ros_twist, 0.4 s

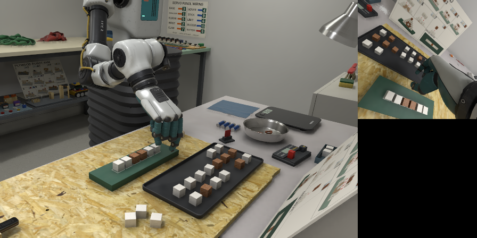R 580 -352 90, 0 0 -100, 99 11 0, 15, tips 15 26 124, 16 68 125, 6 44 72, -10 40 63, -21 38 58. Base. Camera 1059 -803 399, -65 67 -35, 70 71 6

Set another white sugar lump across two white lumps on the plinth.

twist: {linear: {x: 0.174, y: -0.078, z: -0.027}, angular: {x: 0.00, y: 0.00, z: -0.09}}
gripper: {position: 0.015}
thumb: {thumb_x: 0.000, thumb_y: 0.000, thumb_z: 0.000}
index: {index_x: 0.000, index_y: 0.000, index_z: 0.000}
middle: {middle_x: 0.000, middle_y: 0.000, middle_z: 0.002}
ring: {ring_x: 0.000, ring_y: 0.002, ring_z: 0.003}
little: {little_x: -0.001, little_y: 0.001, little_z: 0.003}
cmd_vel: {linear: {x: 0.000, y: 0.000}, angular: {z: 0.000}}
